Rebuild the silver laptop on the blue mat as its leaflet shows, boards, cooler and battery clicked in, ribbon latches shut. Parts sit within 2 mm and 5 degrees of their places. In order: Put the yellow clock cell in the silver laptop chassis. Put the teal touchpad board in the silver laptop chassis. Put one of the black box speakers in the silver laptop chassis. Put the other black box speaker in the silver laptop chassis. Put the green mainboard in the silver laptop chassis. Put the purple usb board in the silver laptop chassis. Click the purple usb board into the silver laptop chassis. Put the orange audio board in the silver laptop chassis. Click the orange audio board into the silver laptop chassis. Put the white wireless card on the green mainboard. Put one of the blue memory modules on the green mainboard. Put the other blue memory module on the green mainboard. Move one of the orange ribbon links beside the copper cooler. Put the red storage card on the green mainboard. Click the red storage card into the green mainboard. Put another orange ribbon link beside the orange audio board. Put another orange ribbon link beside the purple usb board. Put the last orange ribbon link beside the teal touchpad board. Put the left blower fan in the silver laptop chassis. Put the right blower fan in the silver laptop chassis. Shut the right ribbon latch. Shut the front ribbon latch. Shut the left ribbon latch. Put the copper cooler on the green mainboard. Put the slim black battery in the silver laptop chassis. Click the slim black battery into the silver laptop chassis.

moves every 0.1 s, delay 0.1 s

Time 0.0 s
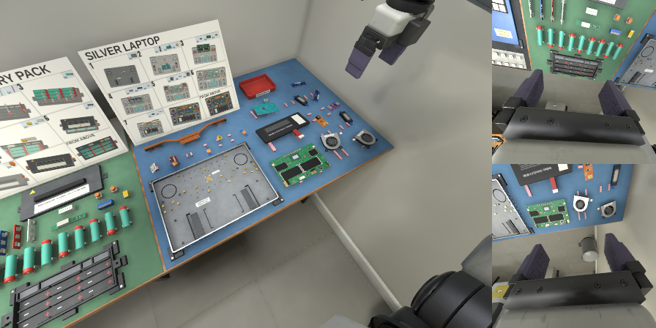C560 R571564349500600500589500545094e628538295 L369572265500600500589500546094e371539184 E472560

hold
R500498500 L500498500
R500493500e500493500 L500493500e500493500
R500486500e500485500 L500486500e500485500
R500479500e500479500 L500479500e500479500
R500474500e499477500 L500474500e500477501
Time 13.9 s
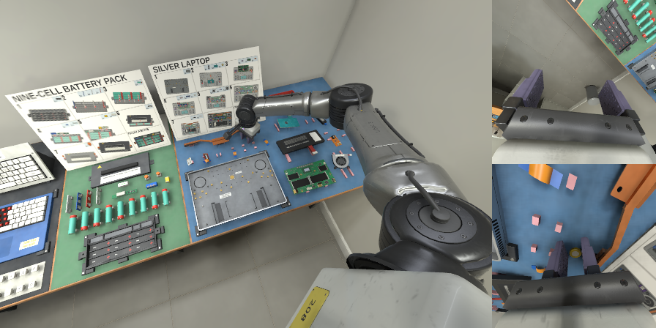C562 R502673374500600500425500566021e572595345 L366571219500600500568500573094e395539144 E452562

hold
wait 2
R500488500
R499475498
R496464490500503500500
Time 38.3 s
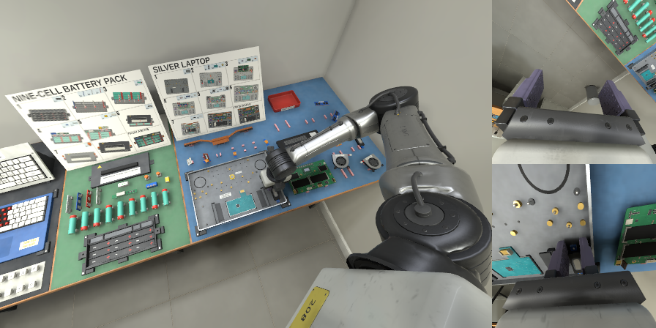C562 R525669316497600502596502529021e599593338 L366572219500600500568500573094e395539144 E452562

R500500500500500500500
hold
hold
hold
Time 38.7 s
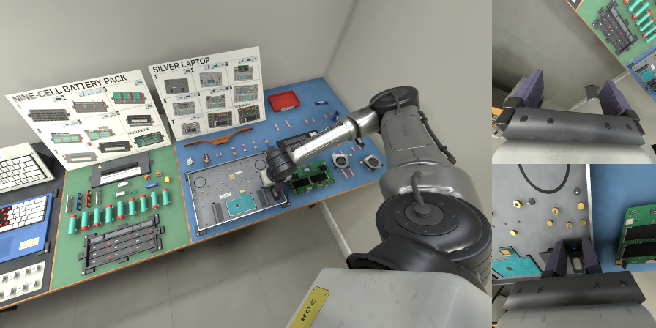C562 R525669316497600502596502529025e599593338 L366571219500600500568500573094e395539144 E452562

hold
hold
R500488500
R503476501
R516471509
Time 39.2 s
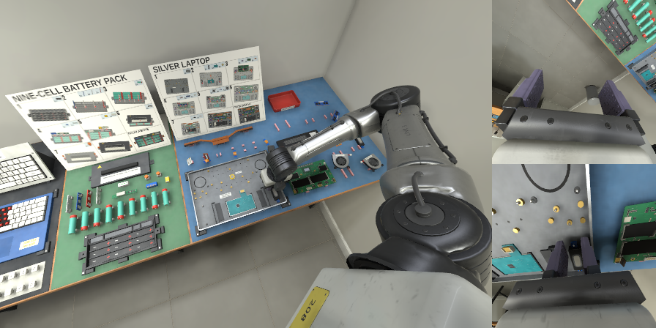C562 R525666316497600502596502529025e599592338 L366571219500600500568500573094e395539144 E452562

R532474518500501500507
R548482526500502499500
R557490531500502499500
R561494533499502499500
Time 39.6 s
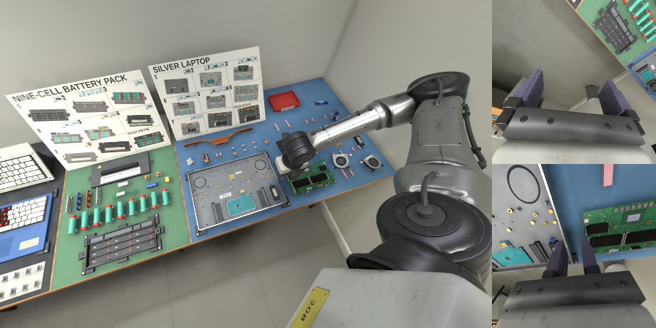C562 R539657324498600502596502528025e612580333 L366572219500600500568500573094e395539144 E452562

R561495533499502500500
R561496533500502500500e531463470
R561498534500502499500
R561499534500502499500
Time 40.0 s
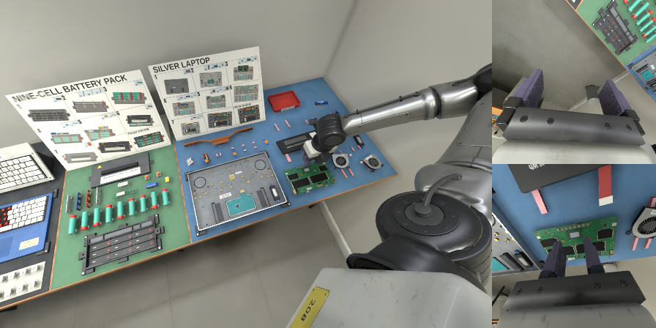C562 R565655337498600502597502525032e628562321 L366572219500600500568500573094e395539144 E452562

R561500534500502499500
R561501533500502499500
R561502533499502499500e508489487
R561504533e506496491
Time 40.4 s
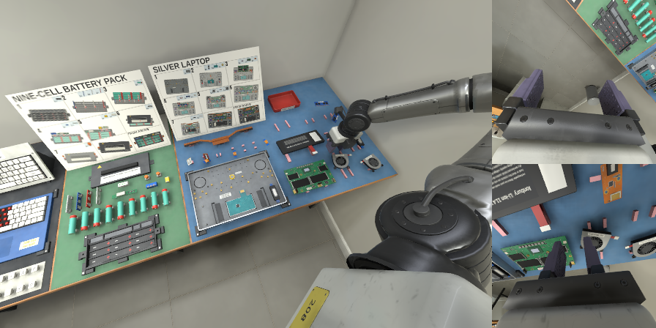C562 R590656350499600501598501522032e634552313 L366572219500600500568500573094e395539144 E452562

R560505534500502500500e504501495
R557505532e502505499
R552506529500502499500
R543508523
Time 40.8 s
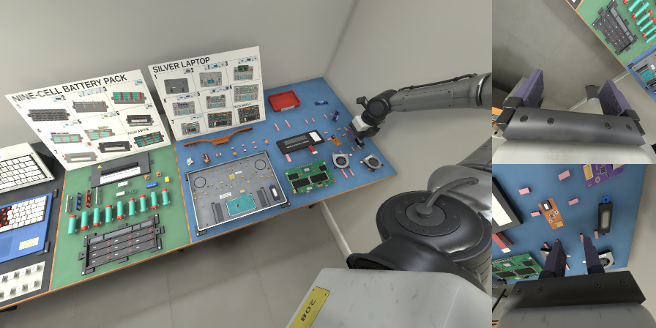C562 R615657364499600500598501520032e636552310 L366571219500600500568500573094e395539144 E452562

R532511518
R518515510
R507515504
R501510501
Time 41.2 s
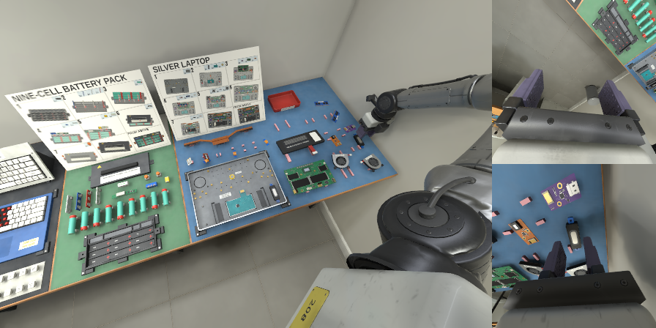C562 R627662370500600500598500518032e634556313 L366571219500600500568500573094e395539144 E452562

hold
R500501500
hold
hold
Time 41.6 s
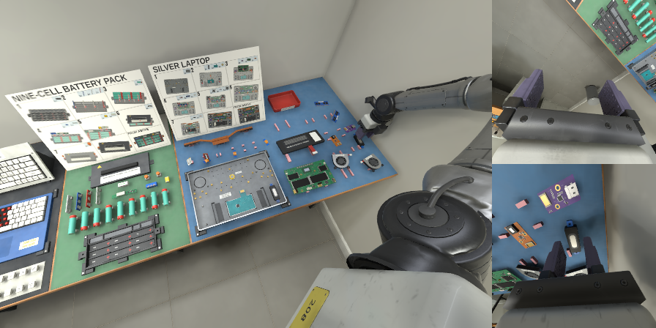C562 R627664370500600500598500519032e633558314 L366571219500600500568500573094e395539144 E452562

hold
hold
R499506500
R499512499
R499515499499500500500
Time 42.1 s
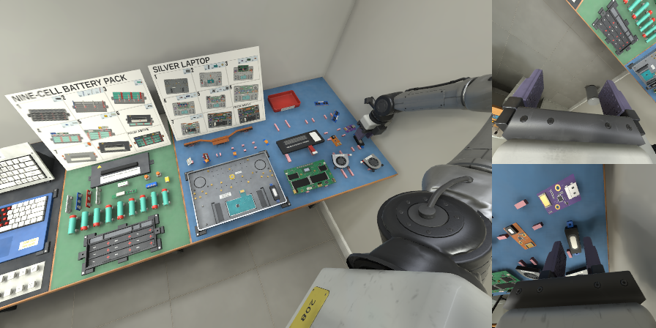C562 R626665370500600500598500519032e633558315 L366571219500600500568500573094e395539144 E452562

R499513500
R500511500
R500508500
R500505500
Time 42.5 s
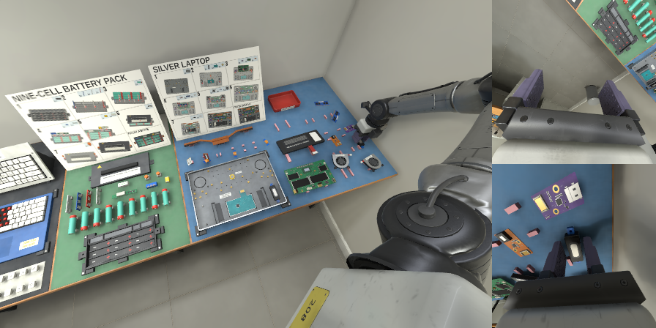C562 R626671370500600499598500519032e631562317 L366571219500600500568500573094e395539144 E452562

R500503500
R500502500
hold
hold
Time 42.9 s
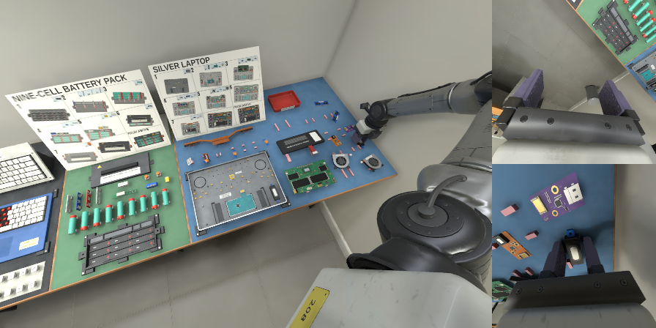C562 R626672370500600499598500519032e631562318 L366571219500600500568500573094e395539144 E452562

R500500500500500500484
hold
hold
hold
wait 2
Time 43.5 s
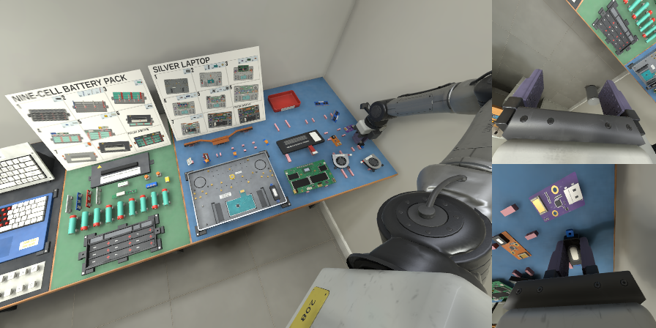C562 R626672370500600499598500519021e631562318 L366571219500600500568500573094e395539144 E452562

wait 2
R501488500
R499475499500499500500
R489467494500494500500
R475468487500486500500
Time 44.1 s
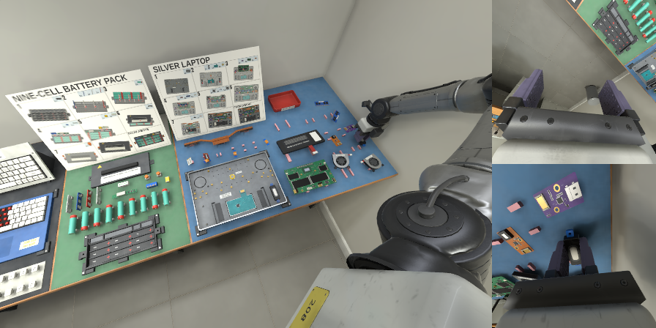C562 R626667370500600500598500519021e632560316 L366571219500600500568500573094e395539144 E452562

R458477478500476500500
R446489471500469500500e503490494
R439496468500465501500e500497499
R437496468500464501500e498501503
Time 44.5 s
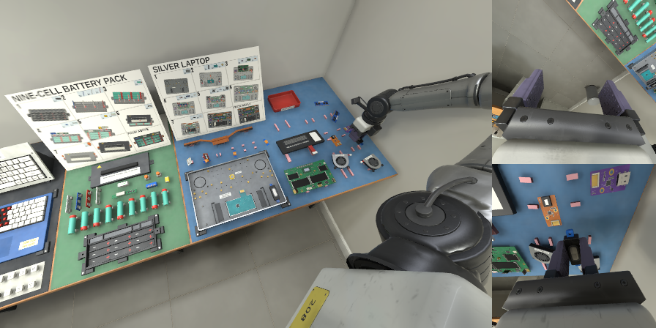C562 R611658362501600500588499548021e635552311 L366571219500600500568500573094e395539144 E452562

R438496468499464501500e495506508
R438496468499464500500e493509512
R438498467500465500500e489515516
R437498467500465500500
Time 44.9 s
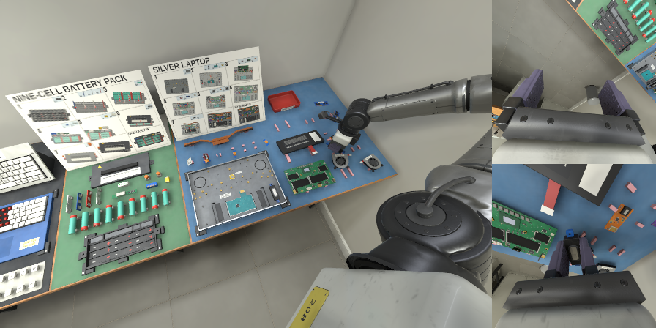C562 R585656349500600500553500585021e633555314 L366572219500600500568500573094e395539144 E452562

R438499467499465500500
R439498468499464501500
R439499468500464501500
R438500468500465500500
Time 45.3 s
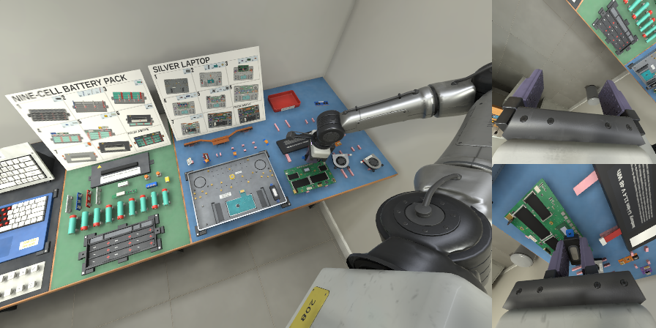C562 R559655336500600499505501600021e626564323 L366571219500600500568500573094e395539144 E452562

R437500468500465500500
R438500468500465501500
R439501468500465501500e443540525
R439502468500465500500
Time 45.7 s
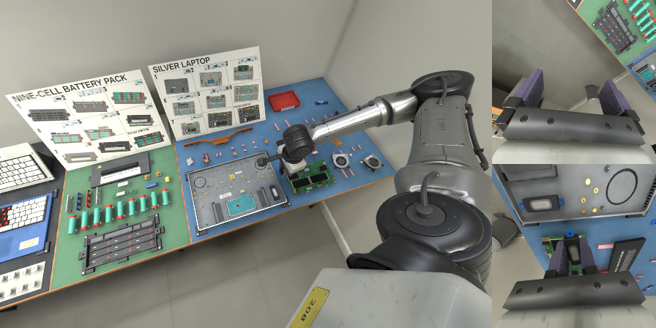C562 R534655323500600500456500590021e610581334 L366571219500600500568500573094e395539144 E452562

R438502468500464500500
R438503468499465500500
R439503467500465500500
R438503467500465500500
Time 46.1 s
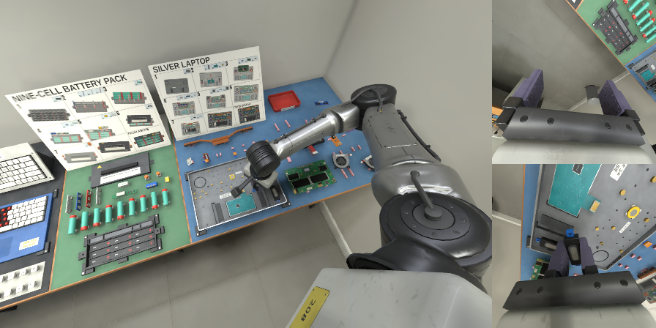C562 R508656310500600499418501557021e582596342 L366571219500600500568500573094e395539144 E452562

R439503468500465501500
R439503468500465501500
R442504470500466501500e431505488
R448504472500469500500
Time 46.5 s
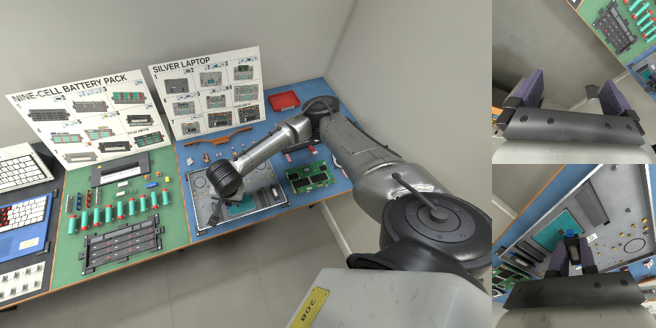C562 R483657297500600500400500510021e551604341 L366571219500600500568500573094e395539144 E452562

R458508478500476500500
R470513484500483500500
R485517492500491501500
R495516498
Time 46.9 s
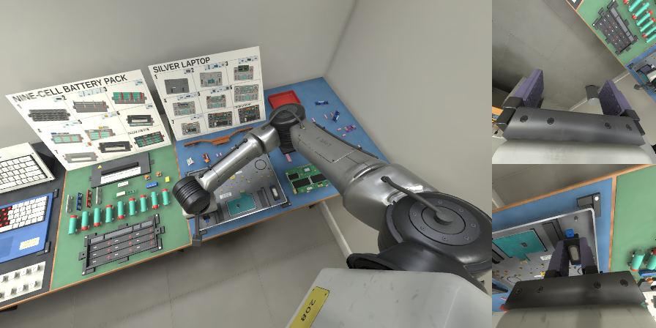C562 R464661288501600500404501474021e530606336 L366571219500600500568500573094e395539144 E452562

R501510501
R501503500500500500500
R500500500
hold
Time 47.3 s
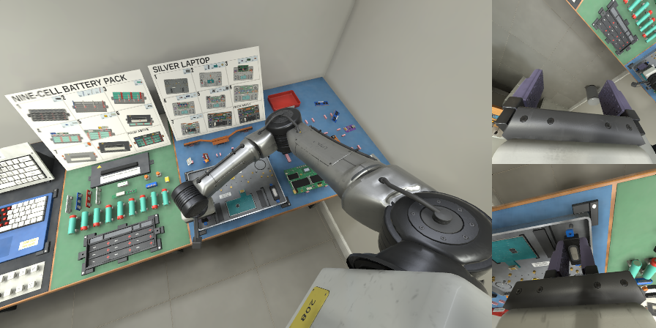C562 R463665287500600500404500471021e529608334 L366571219500600500568500573094e395539144 E452562

hold
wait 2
R499501501
R499502501
R500505500
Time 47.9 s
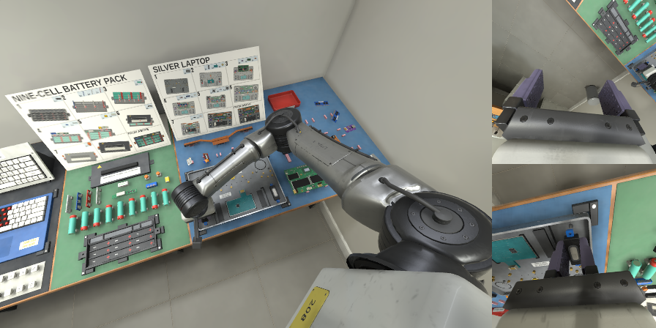C562 R463665287500600500404500471021e529608334 L366571219500600500568500573094e395539144 E452562

R500507500
R500507500
R500505500
R501504500
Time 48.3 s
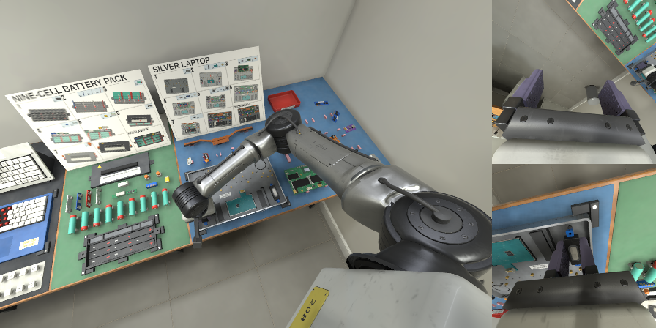C562 R463667288500600500404500471021e529609334 L366571219500600500568500573094e395539144 E452562

R501504500
R500505500
R500505500
hold
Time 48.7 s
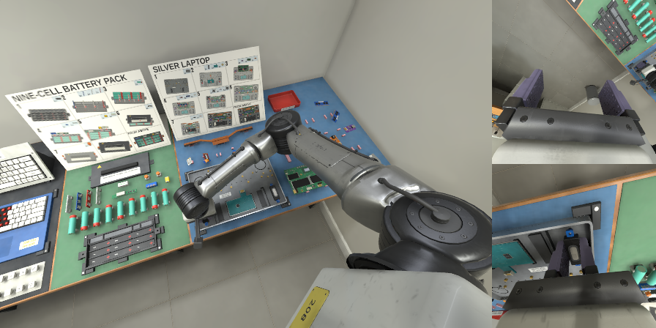C562 R463669288500600500404500471021e529609333 L366571219500600500568500573094e395539144 E452562

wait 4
R500501500500500500510
R500501500500500500504
hold
hold
hold
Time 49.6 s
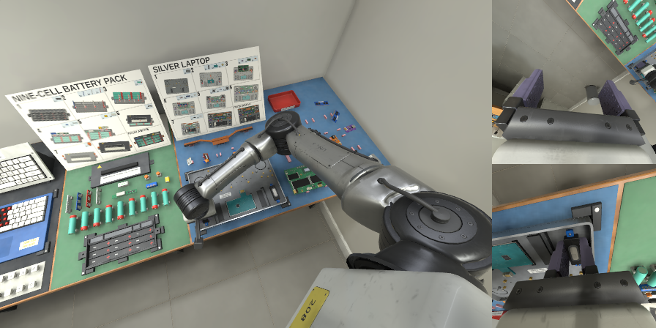C562 R463670288500600501404500471024e529610333 L366571219500600500568500573094e395539144 E452562

hold
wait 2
R500489500
R502477501
R512470506
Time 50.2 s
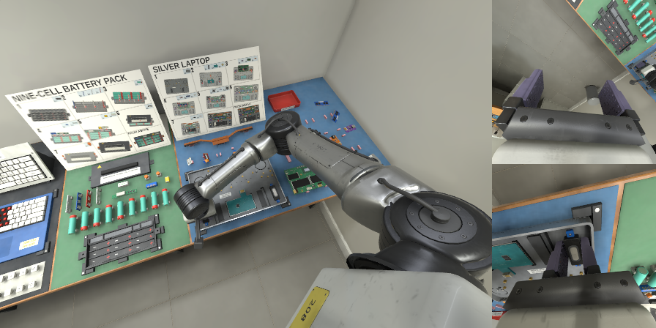C562 R463669288500600500404500471025e529609334 L366571219500600500568500573094e395539144 E452562

R526472512500500499540
R543480519500500499540
R555489523500500500540
R561494526500500500540
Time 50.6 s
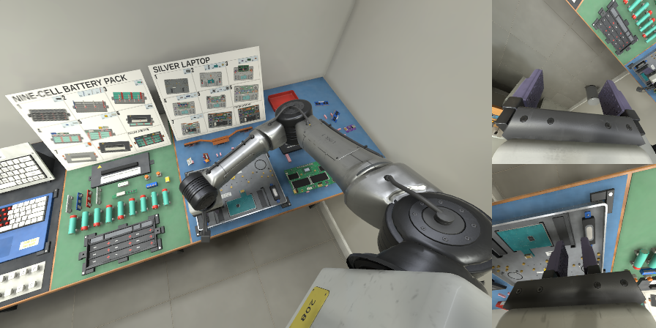C562 R473658292500600500404501471025e538603339 L366571219500600500568500573094e395539144 E452562

R562496526500500500539
R561497526
R561498526
R561498527500501499500
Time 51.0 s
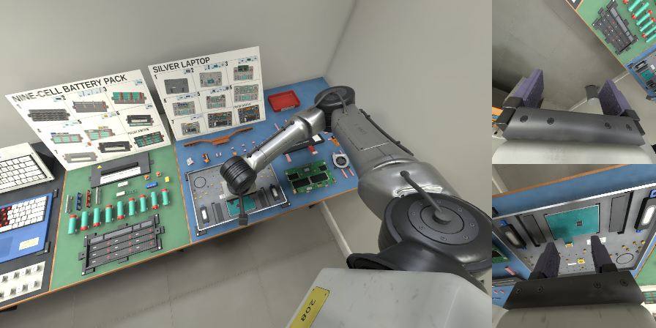C562 R498655302500600500404500471058e567597345 L366571219500600500568500573094e395539144 E452562

R561500527
R560501526
R560503526
R560504526500501500500
